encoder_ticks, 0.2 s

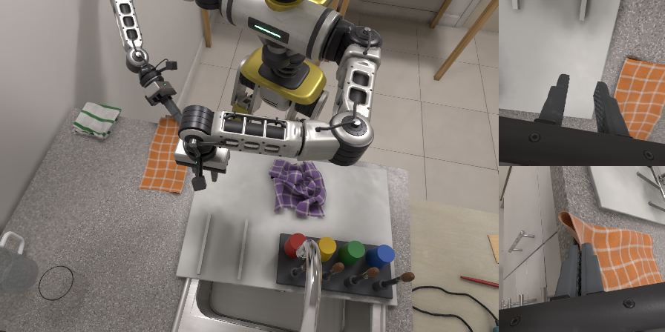R joints 87 84 -121 128 -37 22 -143, 330 -161 197, 25 84 -49, 64 23 73, 2. L joints 97 19 -88 82 96 -96 -97, 481 52 302, 0 0 -100, 34 -94 0, 30. Torso joints 428. Base. Camera 730 300 1011, -41 -22 -89, -52 85 3
3043,3008,673,3505,1627,2302,416,2,3157,2263,1051,2983,3143,960,948,30,428,0,0,2048

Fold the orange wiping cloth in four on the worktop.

3105,3004,671,3514,1528,2342,587,0,3157,2263,1051,2982,3142,960,948,30,428,0,0,2048
